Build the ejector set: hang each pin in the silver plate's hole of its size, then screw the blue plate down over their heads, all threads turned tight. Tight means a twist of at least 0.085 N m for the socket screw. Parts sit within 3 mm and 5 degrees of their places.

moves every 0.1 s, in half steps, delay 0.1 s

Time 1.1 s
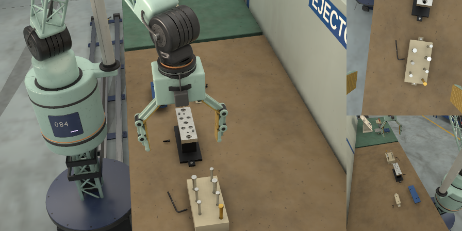C539 R494695463500600500599500511176e426561546

hold
R497500496
R494500489 B498500502
R489500478500502500500 B495500505
R484500471500504500500 B492500508
R478500464500504500500 B490500510
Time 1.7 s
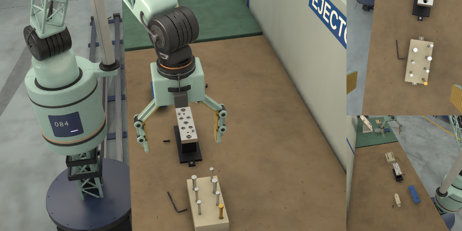C539 R493695462500600500599500511176e426562546

R473500457500506500500 B488500512
R471500449498506500500 B486500514
R468500445498506500500 B485501515
R466500444498506500500 B485501515
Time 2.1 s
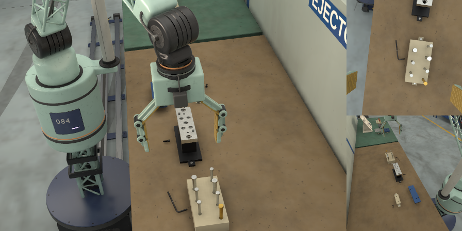C539 R493695462500600501599500511176e426564548

R466500442498506500500 B485500516
R462500443498506500500 B485501516
R466502444500506500500 B485502515
R469502447500506500500 B486501514
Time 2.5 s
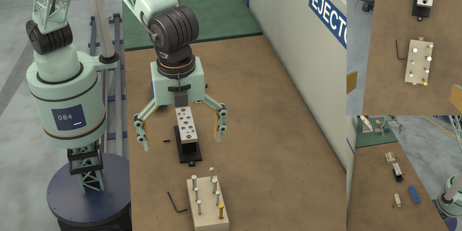C539 R493694462500600500599500511176e427568550

R470500451498506500500 B487501513
R474500461 B489501511
R481502467498502500500 B491501509
R482500473498502500500 B494501507
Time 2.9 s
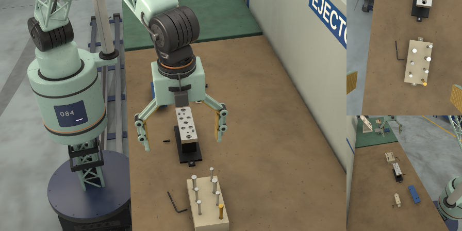C539 R494695463500600501599500511176e428571552

R492500483 B496501504
hold
hold
R500500500
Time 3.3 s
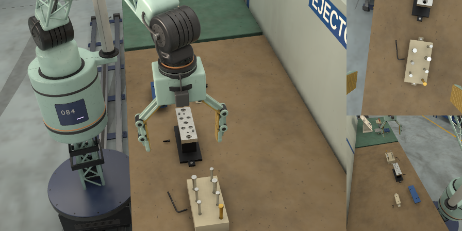C539 R494695463500600500599500512176e428572553

hold
hold
R508508509500500500460
R516520519500500500460
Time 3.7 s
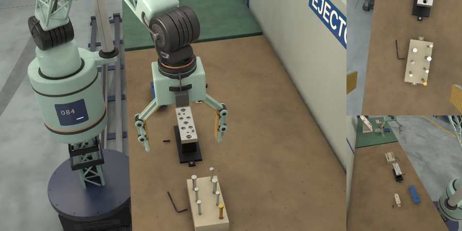C539 R494695463500600500599500512176e428572553

R532538534500500500460
R543552550500500500460
R554564563500500500460
R556568566500502500460
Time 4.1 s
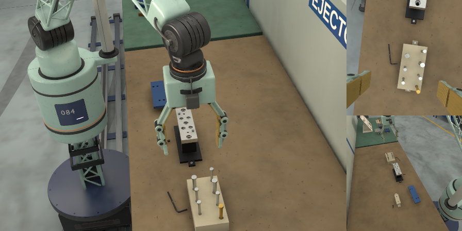C539 R501704471499600500599500512127e432572555

R556570566500502498460
R553570561500500498460
R537564543502500498460
R521554524502500498467
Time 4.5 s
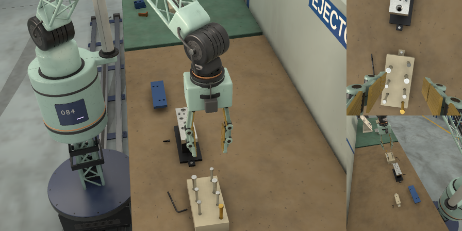C539 R513719485499600499599501511070e441575559

R506538509
R501520504
R500508500
hold
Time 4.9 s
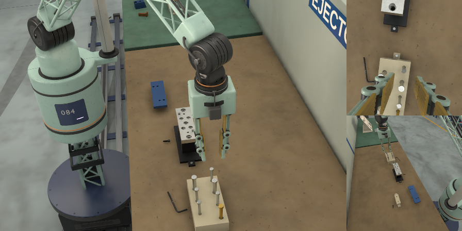C539 R514726486500600500599500511044e445578558

hold
hold
R498510502500500500479
R497526507
R496550511
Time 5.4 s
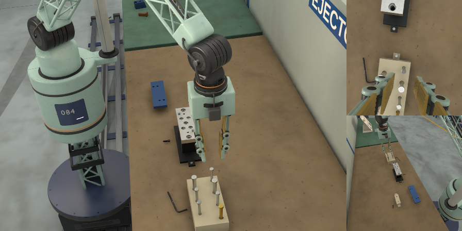C539 R514727487500600500599500511038e445578558

R496564511
R498562509
R499548504
R500528502
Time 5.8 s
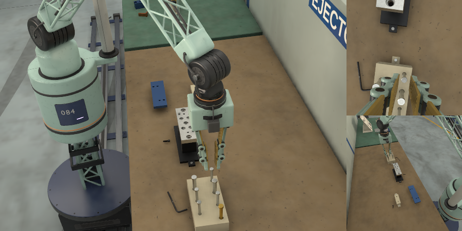C539 R514740489500600500599500511023e448582555

R500516500
hold
R500502500
hold
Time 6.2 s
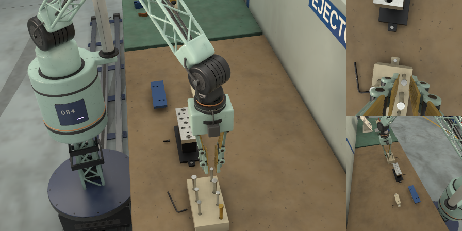C539 R514743489500600500599500511023e449584554

hold
R500500500500498500484
hold
R500500500500500500500
hold
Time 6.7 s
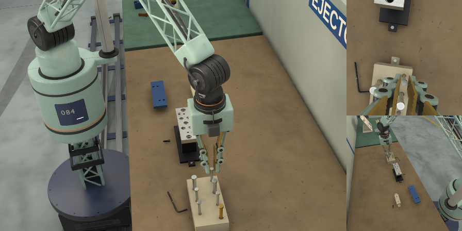C539 R514743489500600500599500512012e449584554

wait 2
R500498500
R500488500
R500474500
R500450500
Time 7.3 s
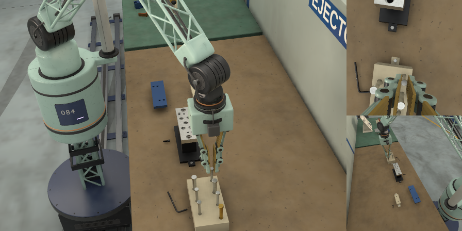C539 R514742489500600500599500511012e449584555

R499428504
R494412520
R489408537
R482422561
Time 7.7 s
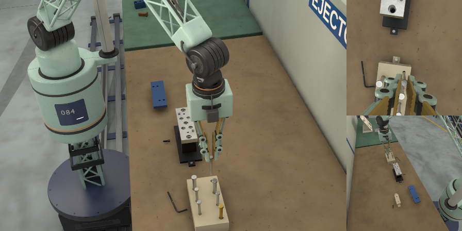C539 R513728490501600499599499511012e444576560

R476444581
R473472595
R470488602
R468498604
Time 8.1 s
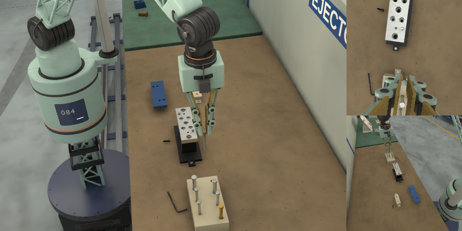C539 R509716506501600498599499511012e437563573

R468502604
R470504602
R471508596
R478516574
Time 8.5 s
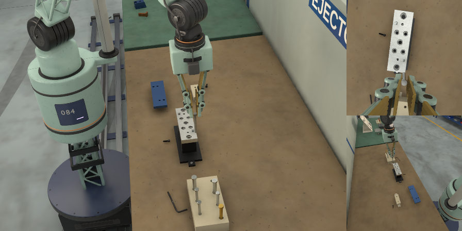C539 R502716528501600498599499511012e431555587

R487524548
R494526522
R497518505
hold
